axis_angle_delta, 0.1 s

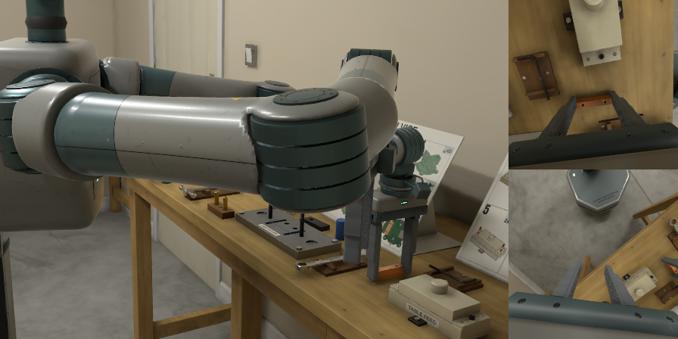R 524 -258 187, 0 0 -100, 50 87 0, 52. L 698 14 21, 0 0 -100, -95 -31 0, 75. Base. Camera 223 -1084 535, 16 95 -26, 99 -16 2

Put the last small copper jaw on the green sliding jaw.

right position: 0.0 0.0 0.0
left position: -0.1 0.0 0.8; gripper: 6.5
base: 0.0 0.0 0.0
